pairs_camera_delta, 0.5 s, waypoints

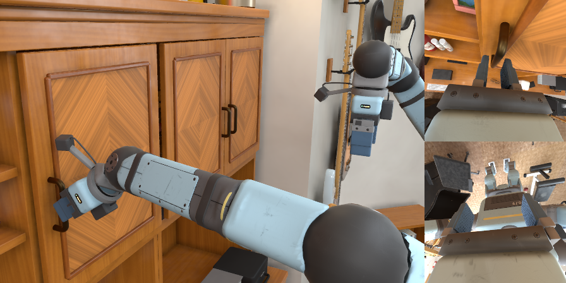R 319 3 869, -1 96 27, 44 -24 87, 94. L -268 123 779, -74 45 50, 44 -24 87, 26. Camera 1896, 1 -96 -27

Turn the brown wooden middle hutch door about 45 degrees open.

R: position x=+0 y=+0 z=+0 | L: position x=-14 y=+1 z=+7 rotation rx=+0.2 ry=-0.1 rz=+0.1
